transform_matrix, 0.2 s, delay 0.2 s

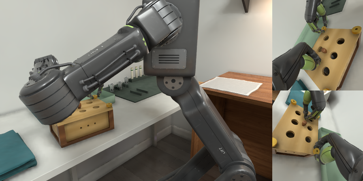R 372 -54 880, 0 0 -100, 86 51 0, 15, tips 9 32 123, 24 60 125, 7 63 125, -10 41 57, -22 41 52. L 418 100 880, 0 -1 -100, -27 96 -1, 0, tips 13 -43 123, 18 -50 125, 4 -48 124, -10 -43 56, -22 -41 51. Base. Camera -26 768 1192, 22 -92 -31, -97 -22 -3
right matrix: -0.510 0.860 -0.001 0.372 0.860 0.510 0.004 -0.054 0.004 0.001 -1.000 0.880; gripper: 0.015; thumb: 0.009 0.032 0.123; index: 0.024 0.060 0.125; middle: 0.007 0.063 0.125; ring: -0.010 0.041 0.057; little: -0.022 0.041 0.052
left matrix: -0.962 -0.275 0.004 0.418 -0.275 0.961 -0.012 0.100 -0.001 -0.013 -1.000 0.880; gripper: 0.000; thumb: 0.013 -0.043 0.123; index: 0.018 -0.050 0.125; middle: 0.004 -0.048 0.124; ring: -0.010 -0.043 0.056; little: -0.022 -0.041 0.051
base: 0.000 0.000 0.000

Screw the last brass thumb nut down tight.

right matrix: -0.433 0.902 -0.002 0.373 0.902 0.433 0.003 -0.056 0.003 0.000 -1.000 0.881; gripper: 0.000; thumb: 0.022 0.050 0.116; index: 0.022 0.052 0.122; middle: 0.006 0.052 0.120; ring: -0.010 0.044 0.056; little: -0.021 0.042 0.051
left matrix: -0.962 -0.274 0.001 0.418 -0.274 0.962 -0.005 0.102 0.001 -0.004 -1.000 0.874; thumb: 0.018 -0.068 0.111; index: 0.019 -0.037 0.119; middle: 0.005 -0.038 0.118; ring: -0.011 -0.043 0.056
base: 0.000 0.000 -0.001
